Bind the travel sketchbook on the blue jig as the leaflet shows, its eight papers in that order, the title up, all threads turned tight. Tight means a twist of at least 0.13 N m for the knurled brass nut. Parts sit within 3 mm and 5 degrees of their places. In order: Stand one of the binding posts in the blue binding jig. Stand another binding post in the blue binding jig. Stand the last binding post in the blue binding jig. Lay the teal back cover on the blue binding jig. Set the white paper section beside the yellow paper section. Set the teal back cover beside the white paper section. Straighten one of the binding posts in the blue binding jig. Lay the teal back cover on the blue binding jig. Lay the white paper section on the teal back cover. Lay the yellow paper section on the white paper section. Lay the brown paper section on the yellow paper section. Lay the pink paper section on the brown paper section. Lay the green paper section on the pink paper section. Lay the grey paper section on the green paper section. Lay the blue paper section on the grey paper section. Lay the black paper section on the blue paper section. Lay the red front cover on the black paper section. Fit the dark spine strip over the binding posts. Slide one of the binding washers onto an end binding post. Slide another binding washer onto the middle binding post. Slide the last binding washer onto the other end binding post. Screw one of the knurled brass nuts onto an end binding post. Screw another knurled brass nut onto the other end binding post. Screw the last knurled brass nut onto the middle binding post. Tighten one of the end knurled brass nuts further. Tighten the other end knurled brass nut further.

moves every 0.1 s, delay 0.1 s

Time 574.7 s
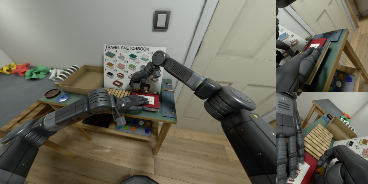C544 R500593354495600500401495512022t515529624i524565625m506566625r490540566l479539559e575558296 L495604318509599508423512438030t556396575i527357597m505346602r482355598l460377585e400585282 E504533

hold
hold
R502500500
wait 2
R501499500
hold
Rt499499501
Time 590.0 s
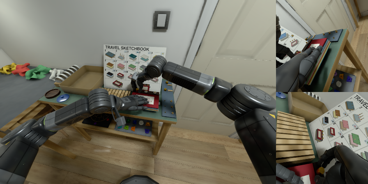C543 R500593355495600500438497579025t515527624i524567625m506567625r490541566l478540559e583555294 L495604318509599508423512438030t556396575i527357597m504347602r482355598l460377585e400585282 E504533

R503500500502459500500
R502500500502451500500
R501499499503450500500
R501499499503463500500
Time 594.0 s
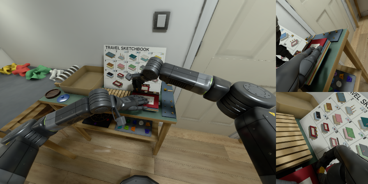C543 R500593355495600500458498591008t509536624i524555624m507562626r490542556l478542551e582553295 L495604319509599508423512438030t556396575i527357597m504347602r482355598l460377585e400586282 E504533

R501498502499517500500t516523490m498486493
Rt515523491i497493497
R503499501500502499500t500516494m499485493
Rt491509497i499495498m501491497 Lm499522519
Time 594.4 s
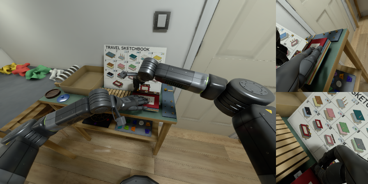C543 R500593355494600500476499597000t527548620i523555624m505557624r490543556l478542551e579550295 L495604318509599508423512438030t556396575i527357597m506346602r482355598l460377585e400586282 E504533

hold
Rt491507497 Lm498522519
R501499499500500500500i499491497m499491496
hold
Rt491508497
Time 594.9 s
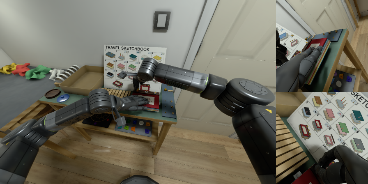C543 R499593355495600501477498597000t526548620i523557625m506558625r490543556l478542551e579550295 L495604318509599508422512438030t556396575i527357597m505346601r482355598l460377585e400586282 E504533

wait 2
Rt495506497i499493497m500493496
Rt493496501i500499499m500499499r500498502l500500501
Rt491482503i500508500m501507500r500498507l501498506
Rt490477504i500511501m501510501r500498508l501498507
Rt489475504m501510501
Rt489481502m500505501r500500504l500499503 Lm499523519
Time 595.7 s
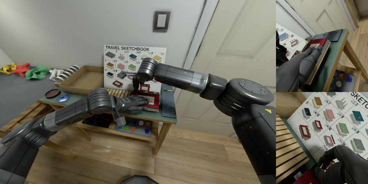C543 R499593355494600501477497597011t523538622i523563625m506563625r490540562l479540556e579550295 L495604318509599508422512438030t556396575i527357597m504346602r482355598l460377585e400586282 E504533

Rt495493501m500501500
Rt499501500
Rt502506500i500499500m500499500
R502499499499500500500
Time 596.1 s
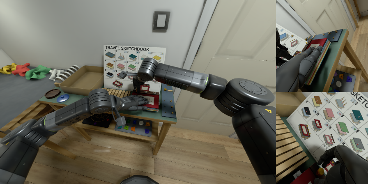C543 R499593356495600501477498597032t513521625i523568626m506568626r490540566l478539559e579550295 L495604318509599508422512438030t556396575i527357597m504347602r482355598l460377585e400586282 E504533

R503499498
hold
R501499499500492500500
R501500499501474499500e511501497
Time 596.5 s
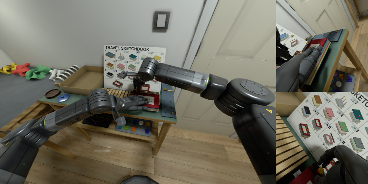C543 R500593355495600500477499597026t515527624i523567626m506567626r490540566l478539559e579550295 L495604318509599509422512438030t556396575i527357597m504347602r482355598l460377585e400586282 E504533

R502500500502458500500
R502499500503452500500 Lm500522519
R502499500503452501500
R501499500503452500500
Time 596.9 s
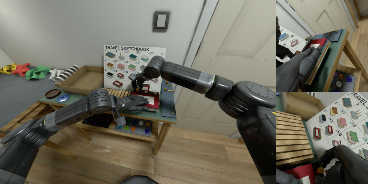C543 R500593355495600499438498578026t515527624i523567626m506567626r490540566l478539559e583552294 L495604318509599508422512438030t556396575i527357597m504347602r482355598l460377585e400586282 E504533

R501500500502451500500
R500500500502452500500
R500500499502466501500e477503506
R500500499502483501500
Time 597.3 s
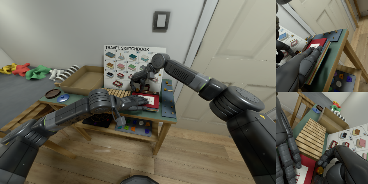C543 R500593355496600499404496527025t515527624i523567626m506567626r490540566l478539559e577558295 L495604318509599508422512438030t556396575i527357597m504346602r482355598l460377585e400586282 E504533

hold
R502500500t499500500
hold
hold
Rt498499500
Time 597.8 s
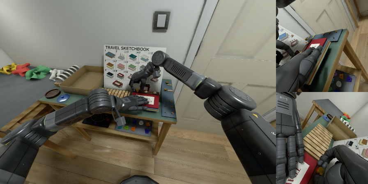C543 R500593355495600500401495512025t516528624i523567626m506567626r490540566l478539559e575558296 L495604318509599508422512438030t556396575i527357597m504346602r482355598l460377585e400586282 E504533

R502496500500501500500t498498500
R503489500
R514485499500506500500
R533486499500514499500t501500500
R552491499499521499500 Lm499523519
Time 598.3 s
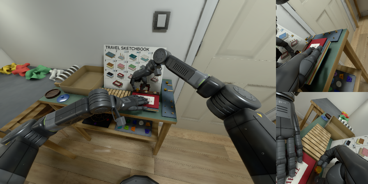C543 R503589355495600500402495517026t514526624i523567626m506567626r490540566l478539559e577556296 L495604318509599508422512438030t556396575i527357597m505346602r482355598l460377585e400586282 E504533

R561495498499524500500e556496478 Lm499523519
R563497498499525500500
R563497498500526499500
R562497499499526499500
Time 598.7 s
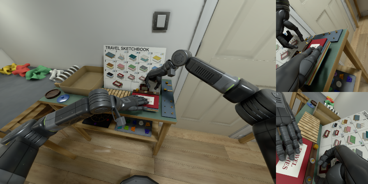C543 R525588355496600501412496547026t515526624i523567626m506567626r490540566l478539559e596555288 L495604319509599509422512438030t556396575i527357597m504347602r482355598l460377585e399586282 E504533

R559498500499527499500 Lm500522518
R554500503499528499500e531493476
R542503507500528499500e521492482
R529506512499529499500
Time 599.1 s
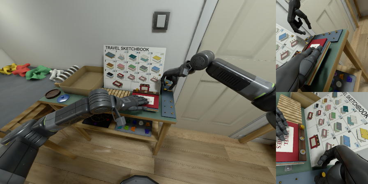C543 R547588356497600501434497575026t515526624i523567626m506567626r490540566l478539559e611554278 L495604319509599509423512438030t556396575i527357597m504347602r482355598l460377585e399586282 E504533

R513509516499530499500
R503512519499530499500 Lm500521517
R496513521500530499500
R494512521500530499500
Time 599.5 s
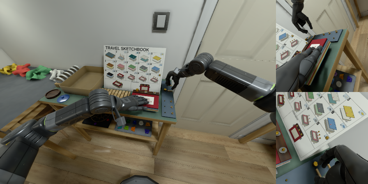C543 R553592362499600501467499594026t515526624i523567626m506567626r490540566l478539559e612552278 L495605319509599509423512438030t556396575i527357597m504347602r482355598l460377585e399586282 E504533

R493513521500529499500 Lm500521518
R494514518500526499500
R495517514500520499500e479502514
R497515508500513499500
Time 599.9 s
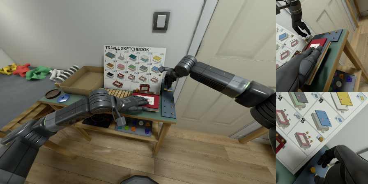C543 R551597370500600500503500600026t515526624i523567626m506567626r490540566l478539559e603553284 L495605319509599508422512438030t556396575i527357597m504347602r482355598l460377585e400586282 E504533

R499509504
hold
hold
hold
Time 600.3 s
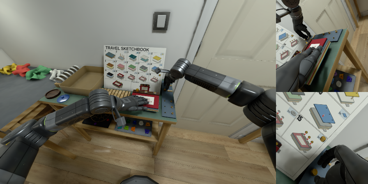C543 R550601371501600500511500599026t515526624i523567626m506567626r490540566l478539559e600553286 L495605319509599508423512438030t556396575i527357597m504347602r482355598l460377585e400586282 E504533

hold
hold
R499498499
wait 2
R499499500 Lm501522519
hold
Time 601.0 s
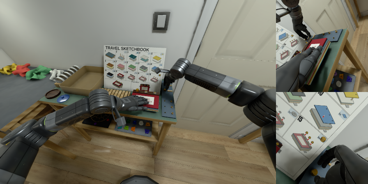C543 R550600371501600500511500599026t515526624i523567626m506567626r490540566l478539559e600553286 L495605319509599508423512438030t556396575i527357597m504346602r482355598l460377585e400586282 E504533

hold
R499506499
R499513498500500501500 Lm500522519
R499517498
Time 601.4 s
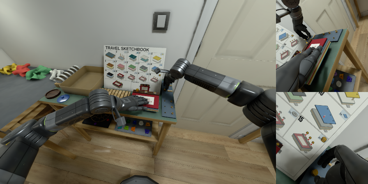C543 R550602371501600500511499599026t515526624i523567626m506567626r490540566l478539559e599554287 L495605319509599508423512438030t556396575i527357597m505347602r482355598l460377585e400586282 E504533

R500515499t500503500i500496500m500496500
R500510499t500505500i500494500m500494500
Ri500494500m500494500
Rt500504500i500493499m500494499
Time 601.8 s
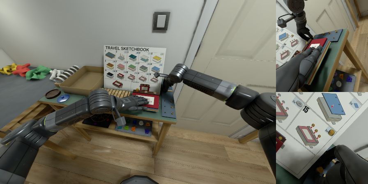C543 R549607371500600500511500599019t515529624i523563626m506563626r490540566l478539559e600557286 L495605319509599508423512438030t556396575i527357597m505347602r482355598l460377585e400586282 E504533

Rt500504500i500493499m500494499
Rt500499500i500494500m500494500
Rt500504498i500499499m500499499
Rt501510497i499498498m500498498r500500498l501501498
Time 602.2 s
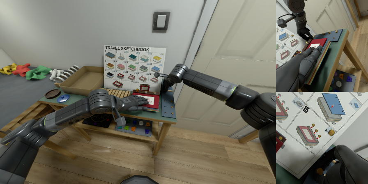C543 R549607371500600500511500599014t515529625i524557626m507558626r490540566l478539559e600557286 L495605319509599508423512438030t556396575i527357597m505347602r482355598l460377585e400586282 E504533

R500498500t502515496i499498498m499497497r500500497
R500493500t501512497i499496499l501501497
R500484500i499494498r500500497
R500470499m500495498r500500497l500500498
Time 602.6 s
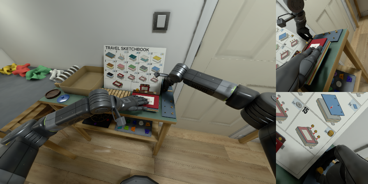C543 R549606371500600500511500599012t515533624i524559625m506559625r490540563l479540557e600557286 L495605319509599509423512438030t556396575i527357597m505347602r482355598l460377585e400586282 E504533

R500458499500499500500l500500498e500478501
R497453497500493500500r500500497l500500498
R494456495499487500500
R490472491499479500500r500501497l500501498 Lm499522519
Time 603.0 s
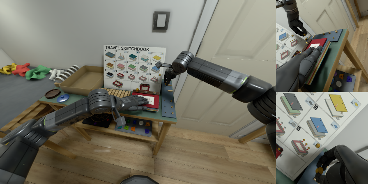C543 R549590370500600500505500600012t515532624i524559625m506559625r490540560l479540554e600549286 L495604318509599509423512438030t556396575i527357597m505346602r482355598l460377585e400586282 E504533

R488487490500475500500
R488497489500472500500
R487499489500472500500r500501498l500501498
R487499489500472500500
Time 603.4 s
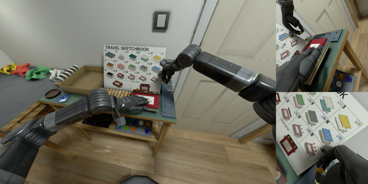C543 R544585366500600500473500596012t515532624i524559625m506559625r490541558l478541552e602548285 L495604318509599508423512438030t556396575i527357597m504346602r482355598l460377585e399586282 E504533

R487499489500472500500e502504499 Lm500522519
R487498489500472500500r499501499e500503500
R487498489500472500500
R487499489500471500500
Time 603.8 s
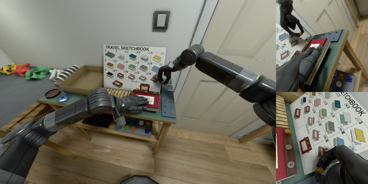C543 R539585362500600500440500580012t515532624i524559625m506559625r490542556l478542551e603550284 L495604318509599509422512438030t556396575i527357597m504347602r482355598l460377585e400586282 E504533

R487499489500471500500
R487499489500471500500
R487499489500472500500
R487499489500472500500 Lm500522518
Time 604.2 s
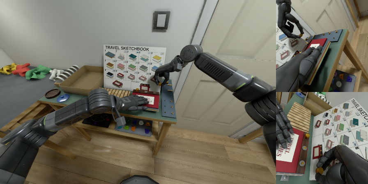C543 R534585358500600500415500552012t515532624i524559625m506559625r489543556l478542551e600553286 L495604318509599509423512438030t556396575i527357597m504347602r482355598l460377585e400585282 E504533

R487498489500472500500
R487499489500473500500
R488500490500475500500e482499509
R490505492500480500500e485500507
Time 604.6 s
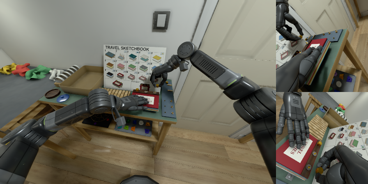C543 R529584354500600500402500519012t515532624i524559625m506559625r489543556l478542551e594554289 L495604318509599509423512438030t556396575i527357597m504347602r482355598l460377585e400586282 E504533

R494508494500486500500 Lm500522518
R498509496499492500500
hold
hold
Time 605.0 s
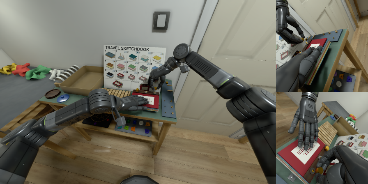C543 R527587352500600500400500501012t515532624i524559625m506559625r489543556l478542551e590555291 L495604318509599509422512438030t556396575i527357597m504347602r482355598l460377585e400586282 E504533

R500499500 Lm500521518
hold
R500500498
R500503495500501502500
R501505493500501503500
R501507494500500504500
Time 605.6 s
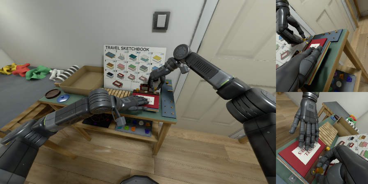C543 R527588351499600500400499502012t515532624i524559625m506559625r489543556l478542551e591556291 L495604318509599508423512438030t556396575i527357597m504347602r482355598l460377585e400586282 E504533

R501505496
hold
hold
hold
R500501499
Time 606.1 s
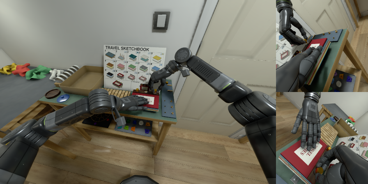C543 R527590350496600500400496502012t515532624i524559625m506559625r489543556l478542551e593558290 L495604318509599508423512438030t556396575i527357597m504347602r482355598l460377585e400586282 E504533

R500503499
R500505499500500501500
R500505500
R500504500
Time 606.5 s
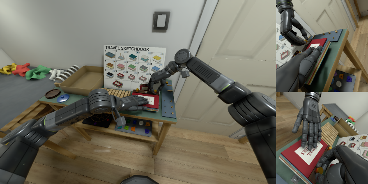C543 R527591350495600500400495502012t515532624i524559625m506559625r489543556l478542551e593559289 L495604318509599508423512438030t556396575i527357597m504347602r482355598l460377585e400586282 E504533

R500497500
hold
hold
Rt500509497r500501500
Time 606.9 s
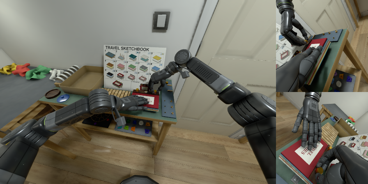C543 R527592350495600499400495502012t515532624i524559625m506559625r489543556l478542551e593560289 L495604318509599508423512438030t556396575i527357597m504347602r482355598l460377585e400586282 E504533

hold
hold
R500498500499521500500
R500498500498541499500t500511497i499493498
R501499499498553500500m500495498
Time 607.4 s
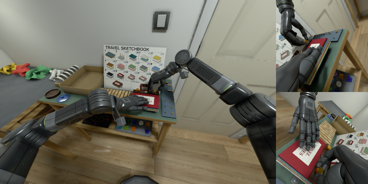C543 R527591350496600499401496516012t515532624i524558625m506559625r490543556l478542551e595560289 L495604318509599508423512438030t556396575i527357597m505347602r482355598l460377585e400586282 E504533

R500499500498553500500e524487486 Lm500522519
R500499500498551501500
R499499500497551500500e504489498
R499500500497553501500
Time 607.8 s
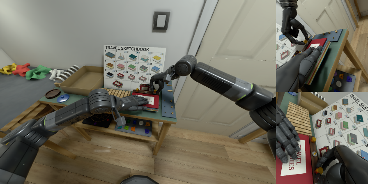C543 R527591350496600500434497575011t514532624i524558625m506559625r490543556l478542551e604556283 L495604319509599508423512438030t556396575i527357597m504346602r482355598l460377585e400586282 E504533

R500499500497556500500
R500499500497560500500
R500499500497562499500
R500499500498563499500t501509497i498495498m500496498e455490522
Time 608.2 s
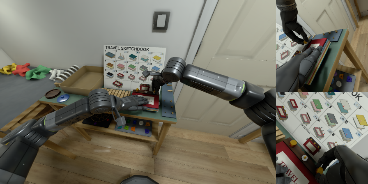C543 R527591350495600499502501600011t514532624i524558625m506559625r490543556l478542551e600553286 L495604319509599508423512438030t556396575i527357597m504346602r482355598l460377585e400586282 E504533

R501500500497563499500t501503499i499498499m500498499
R501499499497559499500t500499500i500501500m500501500e450489518
R500500499498522499500t500499500i501501500
R500499499501479499500t500499500i501502500m500502500
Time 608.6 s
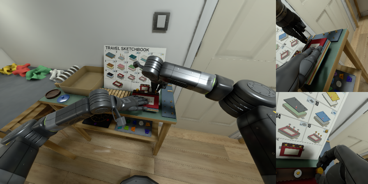C543 R527592351495600500571504571014t514531624i524559625m506560625r490543556l478542551e583551294 L495605319509599508423512438030t556396575i527357597m505346602r482355598l460377585e400586282 E504533

R502500499502447500500t500498500i500502500m500503500e546501483
R502500498503439501500t500498500i500502500
R501500498503437501500 Lm499523519
R500500499503437501500i500503500m500502500r500498502l500499502
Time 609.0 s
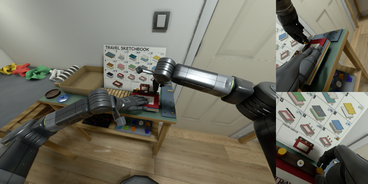C543 R527591350496600499516501599019t514529624i524561625m506563625r490543556l478542551e593550290 L495604318509599508423512438030t556396575i527357597m504346602r482355598l460377585e400586282 E504533

R500500499503441501500t501501500r500498504l500499503e527509483 Lm500523519
R501499500503446501500r500499503
R501499500503449501500i499501500r500499506l501498505
R501500500502449501500l501499504
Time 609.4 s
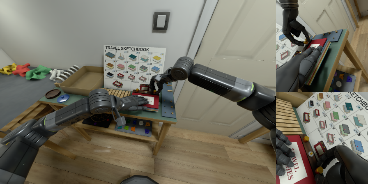C543 R527592350496600499444498583020t515529624i524564625m506565625r490541559l478541554e604553283 L495604319509599509423512438030t556396575i527357597m504347602r482355598l460377585e399586282 E504533

R500500500502450501500t500501500i500498500m500498500r500499506l501499505
R500499500503447501500t500504500i500495500m500495500
R499499500503446501500 Lm500522518
R499499500502472500500i500495500m500495500
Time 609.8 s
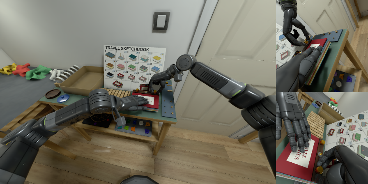C543 R527592350495600499405496530016t515531624i524562626m506562625r490540566l479539559e601559285 L495604319509599509423512438030t556396575i527357597m504347602r482355598l460377585e399586282 E504533

R500499499500512500500t500499501i500499500m500499500e509496495
R501499499498543499500t500504499i499498499m500499499r500500499 Lm500522518
R501499498498552500500t501510497i499496498m500497498r500500497l500500498
R500500499498552500500t501512496i499493498m500494497l501500497 Lm500521518
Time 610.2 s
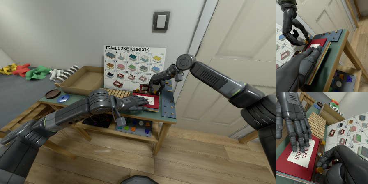C543 R527592350496600499411497545014t515532624i524560625m506561626r490540566l479539559e601558286 L495605319509599509422512438030t556396575i527357597m504347602r482355598l460377585e400586282 E504533

R500499500498551500500r500500497
R499499500498550500500i498493498m499493497r500500497l501501497
R499499500498552500500t502510497i498493498
R500499500498557500500r500500497l500500498
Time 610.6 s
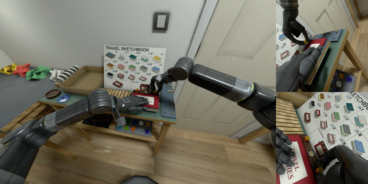C543 R527592350496600499457499590012t514533624i524560625m506560625r490540562l479540556e605553283 L495605319509599508423512438030t556396575i527357597m504346601r482355598l460377585e400586282 E504533

R500499500497561500500m500494498r500501497l500500498
R500499500497563500500
R500499500497564500500t501506499i499497499m500497499r500500499 Lm500522519
R500499499497564500500t500501500i500501500m499500500r500499502l500500501e446490521
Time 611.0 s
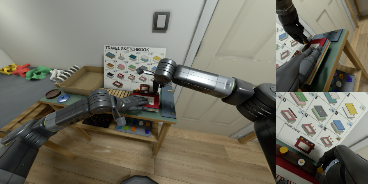C543 R527592350495600499533502594012t515533624i524559625m506559625r490541559l479540553e594551290 L495605319509599508423512438030t556396575i527357597m504346601r482355598l460377585e400586282 E504533

R500499499498539499500t500499500m500501500e466484512
R500499499500495499500i500502500m500502500
R501500499502457500500t500498500i500502500m500502500
R502499499503439501500i500502500m500502500
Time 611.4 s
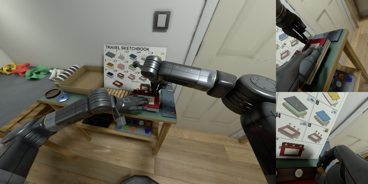C543 R527592350496600499560503580015t515531624i524561626m506561625r490540561l478540554e583546294 L495604318509599508422512438030t556396575i527357596m505346601r482355598l460377585e400585282 E504533

R502499499503438501500m500502500 Lm500523520
R501499499503438500500i500503500r500500502l500500502
R500500499503441500500i500502500m500502500l501499503
R500499500503444501500r500500502
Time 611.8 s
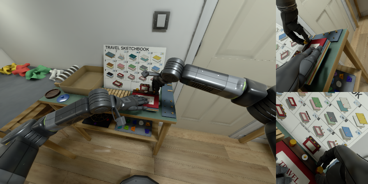C543 R527592350496600499485501599019t514530624i524564626m506563625r490540562l478540555e599550286 L495604318509599508423512438030t556396575i527357596m504346602r482355598l460377585e400586282 E504533

R501499501503448502500t501499500m501501500r500500502l501499502e513510491
R501499501503449502500r500500502l500500502 Lm500523519
R500499500503450501500r500500502
R500499500503449501500t500505500i500494500m500495500r500501502l500500502
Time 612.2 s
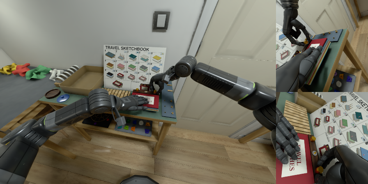C543 R527592350496600499426497567021t515529624i524565626m507565625r490540564l479539558e605554283 L495604319509599508423512438030t556396575i527357596m504347602r482355598l460377585e400586282 E504533

R500499500503446500500t500505500e470519517
R500499500502455501500i500494500m500495500r500500501
R499500499500491500500t499500500i500498499m500499500
R500500499499529500500t500505498i499496498m500499499r500500499l500500499
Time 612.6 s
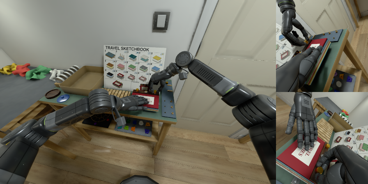C543 R527592350495600499401495512014t515532625i524560626m506560625r490540566l479539560e596560288 L495604319509599509423512438030t556396575i527357596m505347602r482355598l460377585e400586282 E504533

R501500499498550499500t501511497i499495498m500497498r500500497l501500497
R501499499498552500500t502511497
R500498500498550500500t502510497i499494498m499495498r500500497l501501497e514480492 Lm500522518
R499499500498549500500t502511497m499494498r500500497l501500497
